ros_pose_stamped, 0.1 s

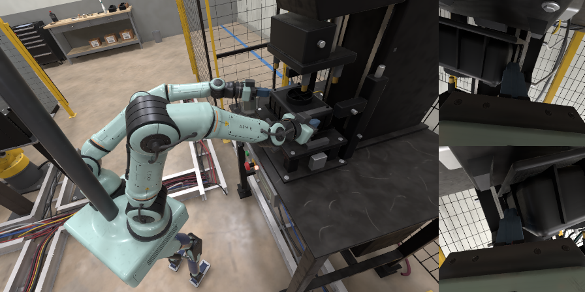R 423 -540 186, 85 -38 -36, 45 88 13, 0. L 565 -343 188, 46 -86 -20, 87 48 -6, 0. Camera -156 -587 628, 57 45 -69, 50 -85 -14
right_pose: {position: {x: 0.4225, y: -0.5396, z: 0.1865}, orientation: {x: 0.228, y: 0.793, z: -0.078, w: 0.559}}
right_gripper: {position: 0.0000}
left_pose: {position: {x: 0.5649, y: -0.3430, z: 0.1876}, orientation: {x: 0.377, y: 0.678, z: -0.341, w: 0.531}}
left_gripper: {position: 0.0000}

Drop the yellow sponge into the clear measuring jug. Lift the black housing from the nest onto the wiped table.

right_pose: {position: {x: 0.4333, y: -0.5258, z: 0.1910}, orientation: {x: 0.214, y: 0.794, z: -0.062, w: 0.566}}
left_pose: {position: {x: 0.5521, y: -0.3569, z: 0.1898}, orientation: {x: 0.388, y: 0.670, z: -0.356, w: 0.524}}
